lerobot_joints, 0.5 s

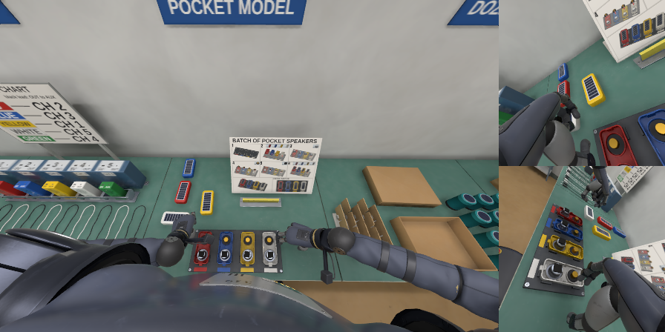R joints 29 56 -84 117 45 -32 -14, 279 -118 99, 0 0 -100, 19 98 0, 56, tips 15 12 124, 23 83 126, 7 83 125, -10 40 66, -22 39 59. L joints -6 62 -66 129 -22 -76 106, 255 264 105, 0 0 -100, -93 -37 0, 23, tips 16 -20 107, 17 -73 108, 7 -44 74, -10 -40 66, -21 -39 59. Torso joints 880. Base. Camera 121 14 802, 57 11 -81, 20 -98 0
{"right_j1.pos": 28.9, "right_j2.pos": 55.6, "right_j3.pos": -84.4, "right_j4.pos": 117.3, "right_j5.pos": 45.1, "right_j6.pos": -31.9, "right_j7.pos": -13.8, "right_grip.pos": 58, "right_thumb_x.pos": 15.0, "right_thumb_y.pos": 12.1, "right_thumb_z.pos": 124.3, "right_index_x.pos": 23.4, "right_index_y.pos": 82.6, "right_index_z.pos": 125.6, "right_middle_x.pos": 6.6, "right_middle_y.pos": 82.7, "right_middle_z.pos": 125.1, "right_ring_x.pos": -10.1, "right_ring_y.pos": 40.0, "right_ring_z.pos": 66.0, "right_little_x.pos": -21.6, "right_little_y.pos": 38.6, "right_little_z.pos": 59.2, "left_j1.pos": -6.1, "left_j2.pos": 61.7, "left_j3.pos": -65.5, "left_j4.pos": 129.0, "left_j5.pos": -21.9, "left_j6.pos": -75.6, "left_j7.pos": 106.0, "left_grip.pos": 24, "left_thumb_x.pos": 16.3, "left_thumb_y.pos": -20.0, "left_thumb_z.pos": 106.8, "left_index_x.pos": 16.5, "left_index_y.pos": -73.1, "left_index_z.pos": 107.7, "left_middle_x.pos": 6.6, "left_middle_y.pos": -43.7, "left_middle_z.pos": 74.3, "left_ring_x.pos": -9.6, "left_ring_y.pos": -40.4, "left_ring_z.pos": 65.8, "left_little_x.pos": -21.3, "left_little_y.pos": -39.2, "left_little_z.pos": 59.3, "t1.pos": 880.3, "forward.pos": 0.0, "left.pos": 0.0, "turn_left.pos": 0.0}

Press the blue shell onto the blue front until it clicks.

{"right_j1.pos": 27.7, "right_j2.pos": 39.3, "right_j3.pos": -87.2, "right_j4.pos": 113.1, "right_j5.pos": 38.8, "right_j6.pos": -40.8, "right_j7.pos": -13.9, "right_grip.pos": 53, "right_thumb_x.pos": 15.1, "right_thumb_y.pos": 13.0, "right_thumb_z.pos": 124.3, "right_index_x.pos": 23.4, "right_index_y.pos": 80.5, "right_index_z.pos": 125.6, "right_middle_x.pos": 6.6, "right_middle_y.pos": 79.6, "right_middle_z.pos": 125.1, "right_ring_x.pos": -10.1, "right_ring_y.pos": 41.0, "right_ring_z.pos": 66.1, "right_little_x.pos": -21.0, "right_little_y.pos": 38.4, "right_little_z.pos": 58.9, "left_j1.pos": 4.4, "left_j2.pos": 62.5, "left_j3.pos": -52.8, "left_j4.pos": 130.4, "left_j5.pos": 1.4, "left_j6.pos": -88.6, "left_j7.pos": 107.3, "left_grip.pos": 25, "left_thumb_x.pos": 17.0, "left_thumb_y.pos": -19.4, "left_thumb_z.pos": 107.2, "left_index_x.pos": 16.3, "left_index_y.pos": -73.4, "left_index_z.pos": 107.7, "left_middle_x.pos": 6.6, "left_middle_y.pos": -43.7, "left_middle_z.pos": 73.8, "left_ring_x.pos": -9.7, "left_ring_y.pos": -40.4, "left_ring_z.pos": 65.9, "left_little_x.pos": -21.1, "left_little_y.pos": -39.2, "left_little_z.pos": 59.3, "t1.pos": 880.8, "forward.pos": 0.0, "left.pos": 0.0, "turn_left.pos": 0.0}
